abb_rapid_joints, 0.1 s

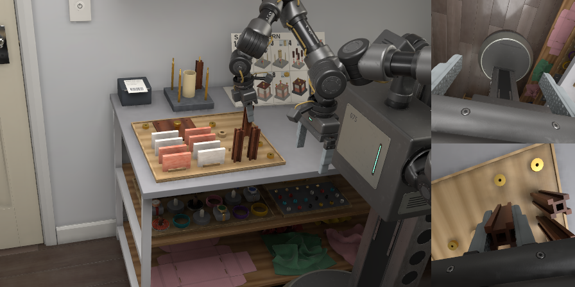R joints -19 133 19 135 -62 37 -22, 305 -399 135, -25 2 -97, 7 100 1, 25. L joints 161 15 -122 117 -45 56 -165, 370 113 307, 0 0 -100, 0 -100 0, 110. Torso joints 569. Base. Camera 1001 1039 982, -32 -79 -52, -94 33 8
T_ROB_R: MoveAbsJ [-19.1,132.7,18.9,135.2,-61.6,37.0,-22.0], vmax, fine, tool0;
T_ROB_R: g_MoveTo 25.4;
T_ROB_L: MoveAbsJ [161.5,14.5,-122.5,116.9,-45.4,56.4,-164.6], vmax, fine, tool0;
T_ROB_L: g_MoveTo 110.0;
Set_torso [569.2];
Set_base [0.0,0.0,0.0];

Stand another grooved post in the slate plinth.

T_ROB_R: MoveAbsJ [-9.2,127.9,10.3,129.4,-69.0,41.8,-19.6], vmax, fine, tool0;
T_ROB_R: g_MoveTo 16.4;
T_ROB_L: MoveAbsJ [161.5,14.4,-122.4,116.8,-45.4,56.4,-164.5], vmax, fine, tool0;
